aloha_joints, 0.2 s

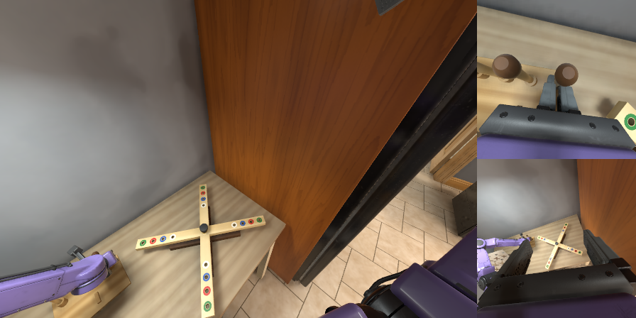R joints -20 123 -84 81 75 130 -22, 344 -275 1607, 67 42 -61, 43 -89 -15, 94. L joints 113 51 19 110 19 52 110, 506 396 861, 50 30 -81, 51 -86 0, 10. Torso joints 837. Base. Camera 132 -26 1565, 74 -24 -63, -31 -95 0
[1.977, 0.898, 0.331, 1.918, 0.326, 0.914, 1.923, 0.11, -0.344, 2.155, -1.470, 1.408, 1.310, 2.271, -0.390, 1.00, 0.837, 0.000, 0.000, 0.000]

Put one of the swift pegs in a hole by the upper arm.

[2.076, 0.919, 0.294, 1.970, 0.372, 0.928, 1.866, 0.00, -0.343, 2.154, -1.470, 1.409, 1.310, 2.272, -0.390, 1.00, 0.837, 0.000, 0.000, 0.000]
